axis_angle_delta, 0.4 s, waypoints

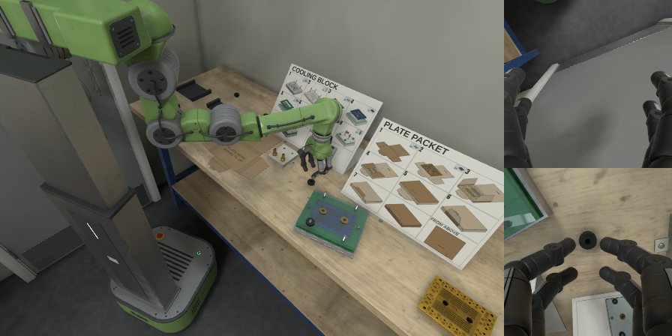R 317 -604 78, 0 0 -100, 53 85 0, 24, tips 19 -20 147, 18 20 147, -18 20 147, -18 -20 147. L 133 488 -9, 0 0 -100, -70 71 0, 126, tips 18 74 147, 18 -74 147, -18 -74 147, -18 74 147. Base. Camera -447 -696 832, 64 28 -71, 41 -91 0

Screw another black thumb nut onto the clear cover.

right position: 0.0 0.0 -6.3; rotation: -0.84 -0.54 0.08 0.4; gripper: 2.4; index: 0.0 0.0 0.0; middle: 0.0 0.0 -0.1; ring: 0.0 0.0 0.0
left position: 0.0 0.0 0.1
base: 0.0 0.0 0.0
